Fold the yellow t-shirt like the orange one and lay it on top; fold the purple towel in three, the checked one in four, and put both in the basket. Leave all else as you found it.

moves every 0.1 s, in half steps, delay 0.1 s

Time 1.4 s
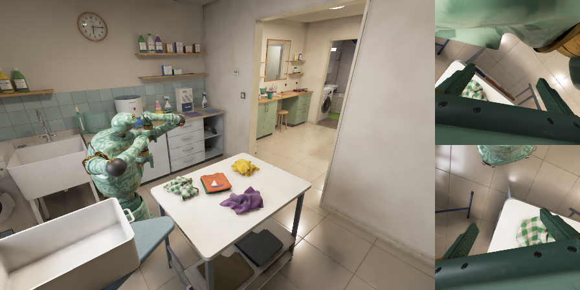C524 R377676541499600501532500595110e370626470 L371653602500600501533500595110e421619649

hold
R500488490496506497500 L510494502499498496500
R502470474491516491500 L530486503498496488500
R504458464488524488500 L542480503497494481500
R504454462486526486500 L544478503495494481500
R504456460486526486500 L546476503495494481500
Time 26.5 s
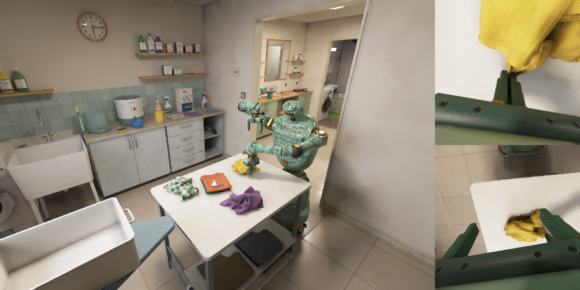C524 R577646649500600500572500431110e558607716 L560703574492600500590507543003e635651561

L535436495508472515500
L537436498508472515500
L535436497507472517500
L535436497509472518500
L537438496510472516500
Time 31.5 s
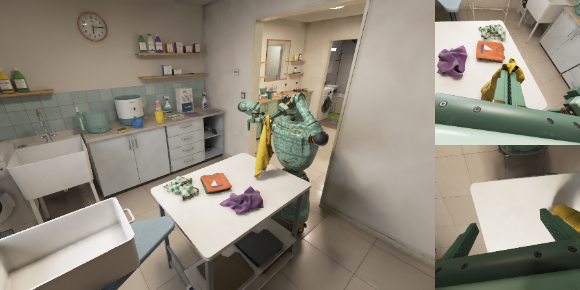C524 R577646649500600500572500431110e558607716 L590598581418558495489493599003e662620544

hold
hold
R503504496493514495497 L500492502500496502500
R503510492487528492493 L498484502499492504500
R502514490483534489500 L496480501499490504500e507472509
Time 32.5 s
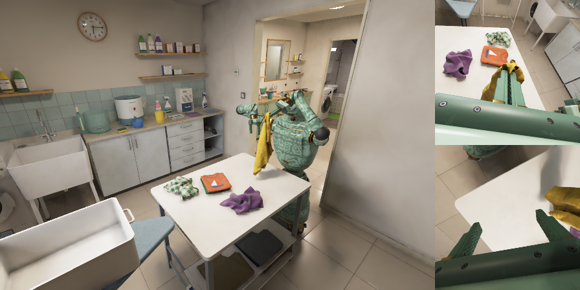C524 R578651645508598480541479411097e555616722 L588593580418555486478493597003e664613546

R500510490483532489500 L498482502500488502500
R502510490483534489497 L498482500499488504500
R500510490483534489500 L498482500499488504500
R500510488483534489497 L498482500497490504500e506476513
R500510490481534489500 L498482500497490504500e508474513
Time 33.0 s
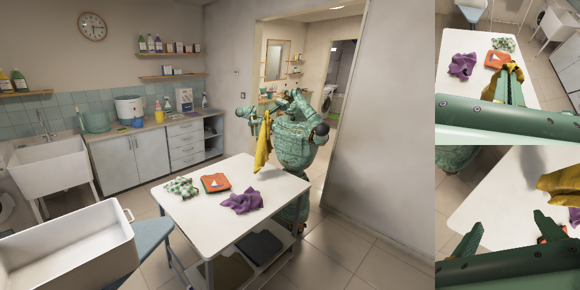C524 R577653642508593464510463408087e554623728 L587589580418553477469493595003e664607549

R498510490481534489496 L498482500499490504500e506474515
R498510490483534489500 L498482502500488502500e505474517
R498510490484534487497 L498482500500488502500e505476517
R498510490483532489500 L498482500499490504500e503478517
R498510490483532489500 L498482500499490504500e502482514
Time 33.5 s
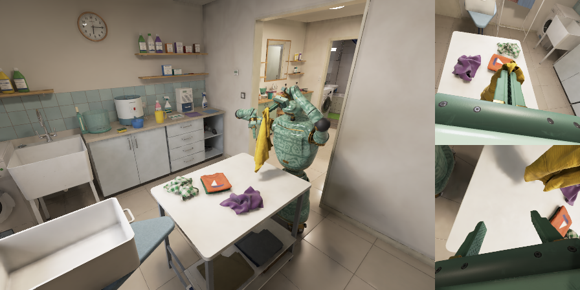C524 R577656639504585448477450417080e554629733 L586584580420551469460493591003e666601553

R498510486482528483500 L498482502497488504500e497482518
R499508484484524475497 L497482504497488504500
R499510482484520471500 L497482504497488504500
R497510479484520471500 L498482502497488504500
R497510479482520473500 L498482502497488504500
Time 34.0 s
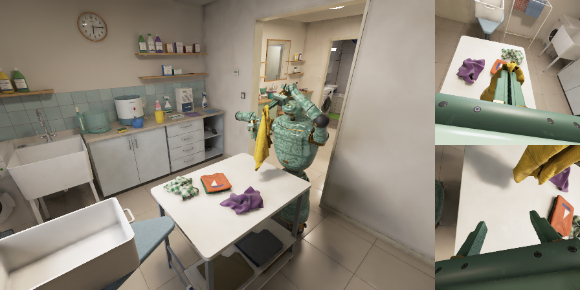C524 R576659635506576435449447432077e554635737 L585580580422548460451493587003e666596558

R497508479482518473497 L498482502497488504500
R497508481484518473500 L497484504497488504500
R497508479484520473500 L499482504497488504500
R499508480484520473500 L500482502497488504500
R497508481482520473496 L500482502497488504500
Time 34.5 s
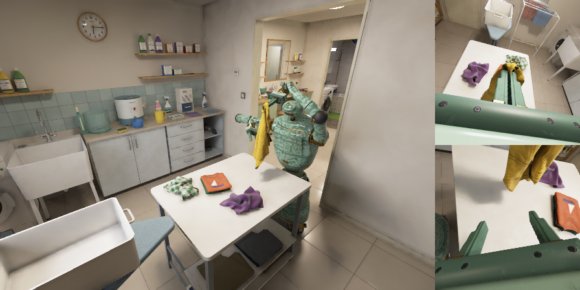C524 R575662629510563423426453451074e555641740 L584576580425545451442493581003e665592563

R497508481482520473500 L498482502497488504500
R497508481484520473500 L497482504497488504500
R497508481484518473500 L500482502497486504500
R495508479484520473497 L500484502497488504500
R493508479484520473500 L499482504497488504500
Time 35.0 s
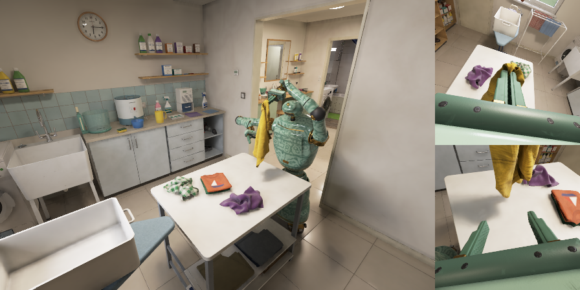C524 R574664624510549413409469472067e555647741 L583571581430542442434493574003e664587570

R495506481484520473500 L497482504497488504500
R495508483482520471500e502520498 L497482504497488504500
R495508483482520471497 L500484502497488504500
R495508481482520471500 L500482502497488504500
R497506483484518473500 L500484502497488504500e501484531
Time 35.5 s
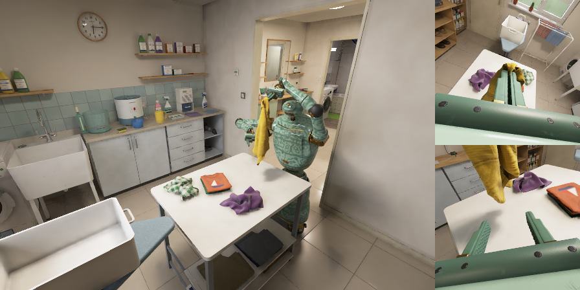C524 R572666619504533406401490492064e555653741 L582567581436539434426492567003e663584576

R498504490490512484500 L500488502
hold
hold
hold
hold
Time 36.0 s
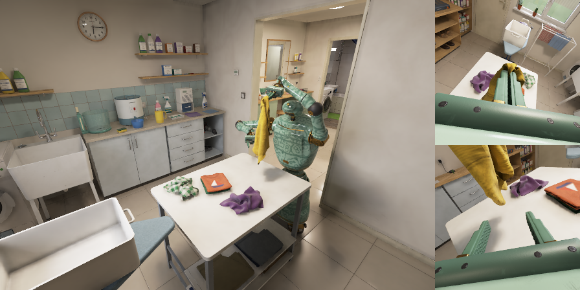C524 R572667616500527404400500500064e555659739 L582565581438537431424492564003e663582580

L502500502
hold
hold
hold
hold
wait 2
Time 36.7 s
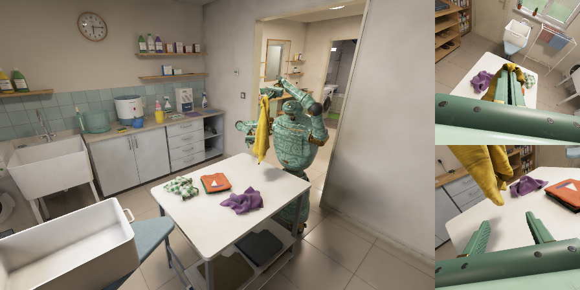C524 R571667617500527404400500500064e555659739 L582565581438537431424492564003e663582580

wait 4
R504504474
R508508449498500500500
R512512435
R512512437498500500500
R512510439e489526429
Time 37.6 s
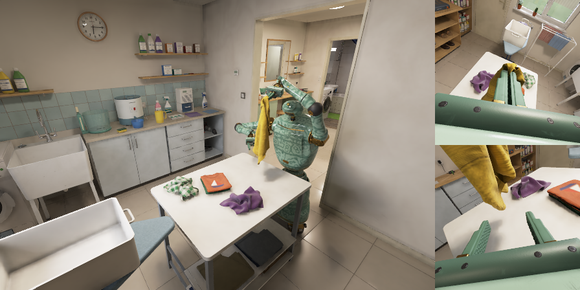C524 R572668610500527404400500500064e552664729 L582565581438537431424492564003e663582580

R512510439496500501500e492522432
R512508437
R511510443
R508506465
hold
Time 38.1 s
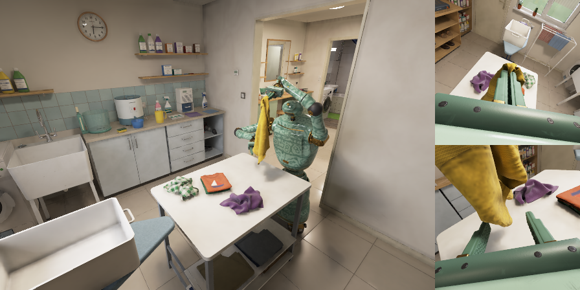C524 R575671592500525403400500500064e550670712 L582565581438537431424492564003e663582580

hold
hold
hold
hold
R500498500498500500484
hold
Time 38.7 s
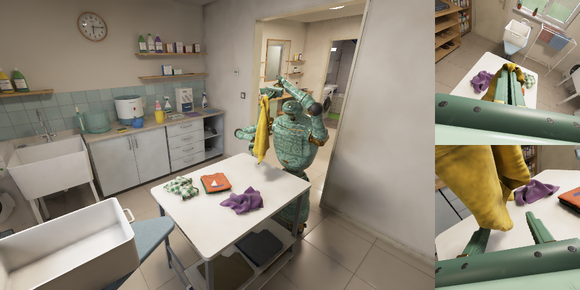C524 R575672590500525403400500500064e551671710 L582565581438537431424492564003e663582580

R502498500500500500500
hold
hold
hold
R500500502500500500484
hold
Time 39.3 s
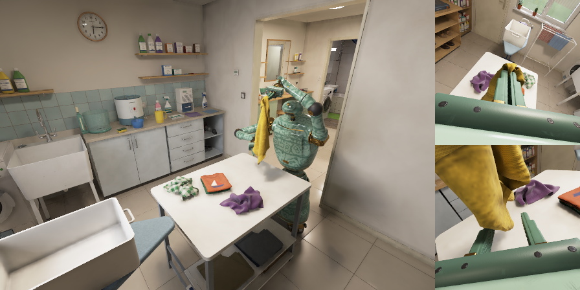C524 R575672590500524403400500500048e551671710 L582565581438537431424492564003e663582580

hold
R502498500
R502498500500500500484
hold
hold
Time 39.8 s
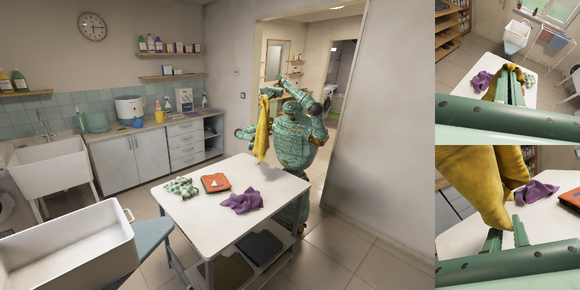C524 R575672590500524403400500500016e551671710 L582565581438537431424492564003e663582580

hold
R502500500500500500492
R502500500500500500492
R500498500500500500495
R500498500
hold
